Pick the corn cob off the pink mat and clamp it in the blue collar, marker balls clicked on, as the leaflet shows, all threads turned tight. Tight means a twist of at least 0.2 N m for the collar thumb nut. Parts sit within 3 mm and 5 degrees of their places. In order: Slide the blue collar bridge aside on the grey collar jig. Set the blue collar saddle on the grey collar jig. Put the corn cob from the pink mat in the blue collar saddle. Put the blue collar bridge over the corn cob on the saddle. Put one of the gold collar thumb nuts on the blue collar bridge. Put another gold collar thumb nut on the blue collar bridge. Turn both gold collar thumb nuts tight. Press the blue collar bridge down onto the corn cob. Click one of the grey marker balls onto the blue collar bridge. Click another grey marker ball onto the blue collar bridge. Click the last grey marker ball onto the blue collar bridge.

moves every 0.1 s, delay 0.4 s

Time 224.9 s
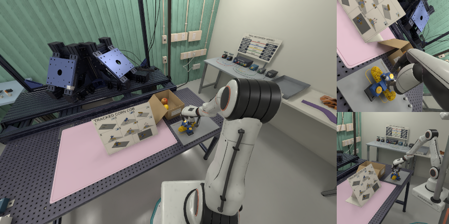C545 R539681400508598517424495565019t521539677i522596678m509562605r486557593l470556585e547545302

R500508499t500495501i499505501
R500505499t499492502m500500503r500500503
Rm500500502r500500501
hold
Rt500501500i499503500
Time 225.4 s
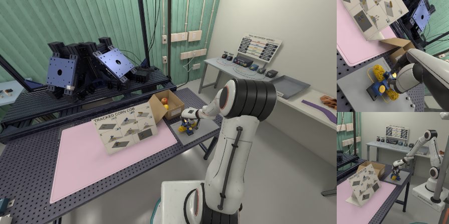C545 R540687400508598518424495565011t522545675i522592677m509562603r486557591l470556583e548547304

Rt500506500i499498501
Rt500505500i500498501
Rt500505500i500496500
Rt500504500i501494500
Ri500494500
Rt500503500
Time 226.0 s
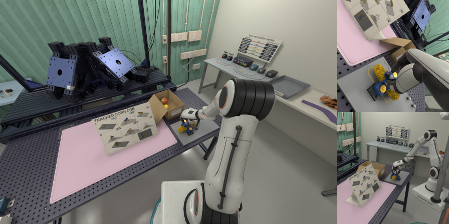C545 R540688400508598518424494565016t521542677i521597679m509562606r486557593l470556585e548547305

Rt500504500i500494500
Ri501494500
Rt500504500i501494500
Rt500501500i501497499
Rt501506498i501492497m500500498r500500498l501500498
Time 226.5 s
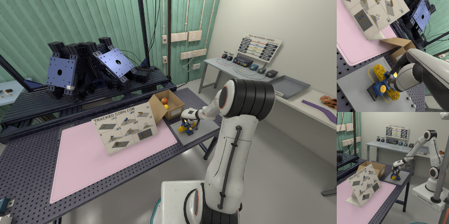C545 R540688400508598518424494565007t521547677i522589679m509562606r486557593l470556585e548547305

Rt501512496i502487495m500499495r500500496l501500496
Rt502516495i502485495r500500496
Rm500500495r500500496l501501496
Rm500500495r500500496l501501496
Rr500501496
